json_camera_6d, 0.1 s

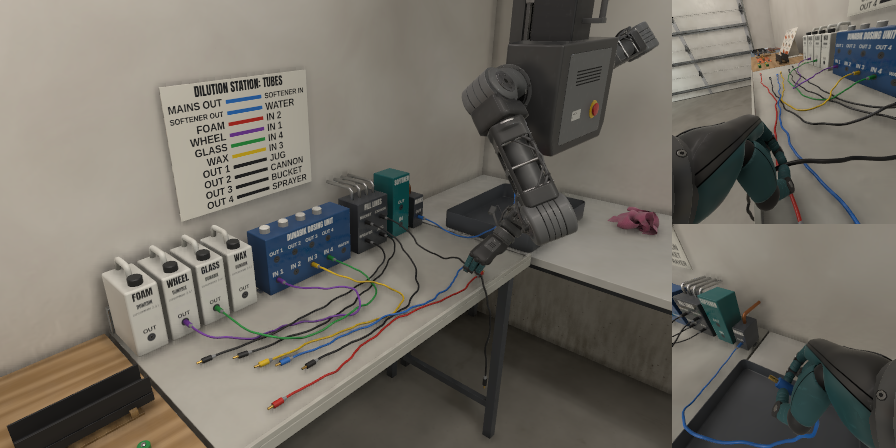R 655 -271 1901, -12 99 -6, -73 -5 68, 1, tips 20 36 106, 19 59 108, 6 46 63, -10 44 56. L 410 144 1520, -27 73 63, 70 -30 64, 0, tips 18 -37 106, 19 -52 108, 7 -43 68, -10 -41 60. Base. Camera 789, -3 -92 -39
{"right": {"position": [0.655, -0.271, 1.901], "rotation": [-0.671, -0.123, -0.732, -0.732, -0.046, 0.679], "gripper": 0.001, "thumb": [0.020, 0.036, 0.106], "index": [0.019, 0.059, 0.108], "middle": [0.006, 0.046, 0.063], "ring": [-0.010, 0.044, 0.056]}, "left": {"position": [0.410, 0.144, 1.520], "rotation": [-0.658, -0.614, 0.435, 0.704, -0.298, 0.645], "gripper": 0.000, "thumb": [0.018, -0.037, 0.106], "index": [0.019, -0.052, 0.108], "middle": [0.007, -0.043, 0.068], "ring": [-0.010, -0.041, 0.060]}, "base": [0.000, 0.000, 0.000]}

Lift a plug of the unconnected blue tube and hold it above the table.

{"right": {"position": [0.655, -0.271, 1.901], "rotation": [-0.671, -0.122, -0.732, -0.732, -0.047, 0.679], "gripper": 0.000, "thumb": [0.020, 0.045, 0.102], "index": [0.020, 0.049, 0.102], "middle": [0.006, 0.046, 0.063], "ring": [-0.011, 0.043, 0.055]}, "left": {"position": [0.402, 0.120, 1.527], "rotation": [-0.623, -0.683, 0.381, 0.710, -0.290, 0.642], "gripper": 0.000, "thumb": [0.021, -0.059, 0.092], "index": [0.024, -0.032, 0.092], "middle": [0.007, -0.043, 0.066], "ring": [-0.010, -0.042, 0.057]}, "base": [0.000, 0.000, 0.000]}
